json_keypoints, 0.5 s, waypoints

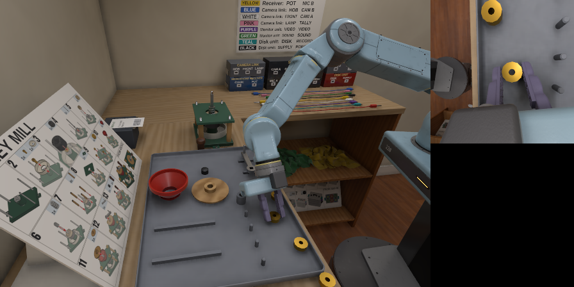R 597 286 22, -26 57 -78, 91 41 0, 27. Camera 710 713 451, 8 -86 -50, -100 -9 0
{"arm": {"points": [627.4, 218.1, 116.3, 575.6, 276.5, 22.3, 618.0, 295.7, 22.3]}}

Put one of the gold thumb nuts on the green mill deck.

{"arm": {"points": [632.5, 209.7, 158.1, 583.4, 269.5, 64.0, 621.5, 286.3, 64.1]}}
